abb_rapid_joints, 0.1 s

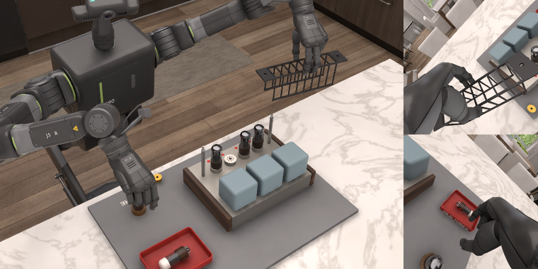R joints 123 50 -91 102 81 -79 53, 550 -212 142, 1 3 -100, 100 2 1, 25, tips 15 19 125, 15 75 126, 7 43 74, -10 40 66, -21 39 59. L joints 136 55 -88 76 100 -90 7, 531 345 276, 0 0 -100, -95 30 0, 48, tips 15 -15 124, 24 -78 126, 7 -78 125, -10 -43 56, -22 -42 51. Torso joints 199. Base. Camera 1252 -612 1076, -57 47 -67, 64 77 -1
T_ROB_R: MoveAbsJ [123.0,50.0,-91.4,101.8,80.9,-79.2,52.9], vmax, fine, tool0;
T_ROB_R: g_MoveTo 25.2;
T_ROB_R: Set_thumb [14.9,18.9,124.6];
T_ROB_R: Set_index [15.1,74.8,125.7];
T_ROB_R: Set_middle [6.6,43.4,73.6];
T_ROB_R: Set_ring [-9.7,40.3,65.9];
T_ROB_R: Set_little [-21.4,39.0,59.2];
T_ROB_L: MoveAbsJ [136.0,55.0,-88.4,76.0,100.3,-89.9,7.1], vmax, fine, tool0;
T_ROB_L: g_MoveTo 48.1;
T_ROB_L: Set_thumb [14.7,-15.1,124.2];
T_ROB_L: Set_index [23.6,-78.1,125.6];
T_ROB_L: Set_middle [6.6,-78.2,125.2];
T_ROB_L: Set_ring [-9.8,-43.0,55.8];
T_ROB_L: Set_little [-22.0,-41.6,50.6];
Set_torso [199.0];
Set_base [0.0,0.0,0.0];

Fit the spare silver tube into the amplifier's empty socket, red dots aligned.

T_ROB_R: MoveAbsJ [126.4,52.8,-92.0,111.5,82.9,-81.4,57.3], vmax, fine, tool0;
T_ROB_R: g_MoveTo 24.8;
T_ROB_R: Set_thumb [15.0,18.8,124.6];
T_ROB_R: Set_middle [6.6,43.5,73.8];
T_ROB_R: Set_ring [-9.9,40.8,65.4];
T_ROB_R: Set_little [-21.2,39.0,59.3];
T_ROB_L: MoveAbsJ [136.3,54.8,-88.3,75.7,100.3,-90.1,7.1], vmax, fine, tool0;
T_ROB_L: g_MoveTo 33.2;
T_ROB_L: Set_thumb [16.5,-44.8,116.5];
T_ROB_L: Set_index [22.8,-62.4,122.3];
T_ROB_L: Set_middle [5.5,-64.0,121.5];
T_ROB_L: Set_ring [-9.9,-42.3,56.2];
T_ROB_L: Set_little [-21.4,-41.8,51.3];
Set_base [-0.1,0.0,0.0];
